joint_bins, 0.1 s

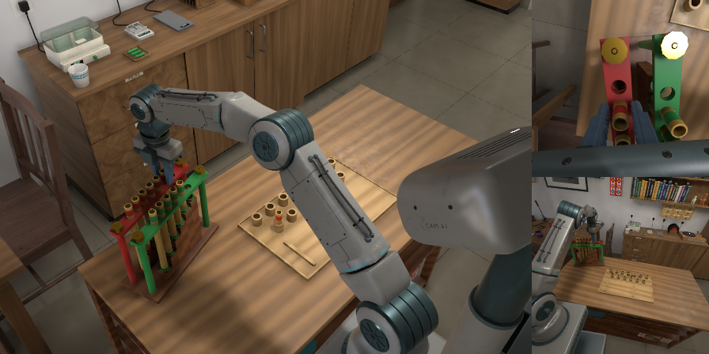R joints 9 50 20 59 -16 74 -95, 715 10 238, 0 0 -100, -97 -25 0, 26. Torso joints 596. Base. Camera -96 516 1119, 49 -53 -69, -74 -68 0

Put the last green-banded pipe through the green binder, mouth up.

128 127 128 126 128 130 128 61 128 128 128 128
